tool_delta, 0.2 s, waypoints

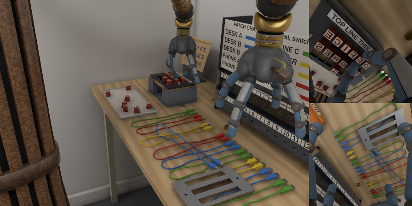R 259 333 647, 0 100 0, -69 0 73, 195, tips 0 -110 179, 109 0 179, 0 109 179, -109 0 179. L 124 432 1259, -1 100 0, 92 1 40, 21, tips 0 21 179, 142 0 161, 0 -20 179, -141 0 161. Camera 550, 0 42 91, 100 0 0

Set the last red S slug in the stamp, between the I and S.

R500500500500500500500t500500500m500500500 L500501492500500500501t500500500i501500499m500500500r499500499
